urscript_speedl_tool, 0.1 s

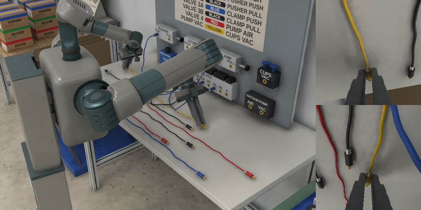R 158 949 1426, 31 82 -48, 83 0 55, 13. L -221 949 2045, -30 82 49, -86 0 -52, 13. Base. Camera 979, -2 51 86, 100 3 0

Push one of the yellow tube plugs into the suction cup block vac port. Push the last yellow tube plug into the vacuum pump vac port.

speedl(in_tool([-0.082, -0.140, -0.111, 0.00, 0.00, 0.00]), a=5) # right
rq_move(254) # right
speedl(in_tool([-0.050, 0.139, -0.145, 0.22, 0.01, 0.29]), a=5) # left
rq_move(254) # left
set_base([0.000, 0.000, 0.00])
